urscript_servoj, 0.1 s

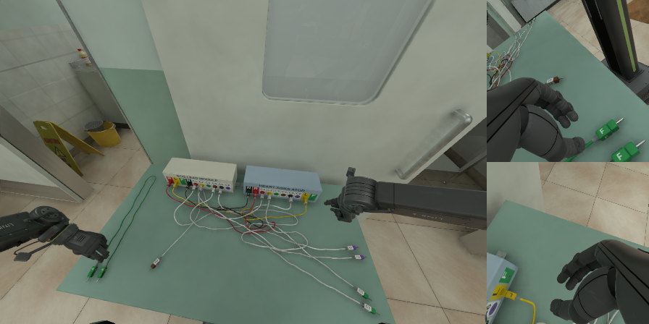R joints 102 70 -130 127 -126 70 4, 432 -309 172, 48 35 -80, -22 -84 -50, 19, tips 13 23 104, 20 55 106, 5 55 105, -8 34 55, -18 33 50. L joints 75 78 -126 68 -38 70 51, 289 503 64, -16 2 -99, 10 100 0, 19, tips 12 -24 104, 20 -55 105, 6 -55 106, -8 -34 55, -18 -32 50. Torso joints 802. Base. Camera 134 1 694, 70 0 -71, 1 -100 0
servoj([1.7758, 1.2294, -2.2636, 2.2122, -2.1944, 1.2148, 0.0622]) # right
rq_move(194) # right
set_thumb([0.013, 0.023, 0.104]) # right
set_index([0.020, 0.055, 0.106]) # right
set_middle([0.005, 0.055, 0.105]) # right
set_ring([-0.008, 0.034, 0.055]) # right
set_little([-0.018, 0.033, 0.050]) # right
servoj([1.3130, 1.3654, -2.1916, 1.1907, -0.6577, 1.2277, 0.8916]) # left
rq_move(196) # left
set_thumb([0.012, -0.024, 0.104]) # left
set_index([0.020, -0.055, 0.105]) # left
set_middle([0.006, -0.055, 0.106]) # left
set_ring([-0.008, -0.034, 0.055]) # left
set_little([-0.018, -0.032, 0.050]) # left
set_torso([0.802])
set_base([0.000, 0.000, 0.0000])

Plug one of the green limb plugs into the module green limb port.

set_thumb([0.012, 0.023, 0.104]) # right
set_middle([0.006, 0.056, 0.105]) # right
set_little([-0.018, 0.033, 0.049]) # right
servoj([1.2686, 1.3500, -2.1881, 1.1683, -0.6231, 1.2048, 0.8677]) # left
rq_move(195) # left
set_thumb([0.012, -0.023, 0.104]) # left
set_index([0.020, -0.054, 0.105]) # left
set_base([0.000, 0.000, -0.0004])
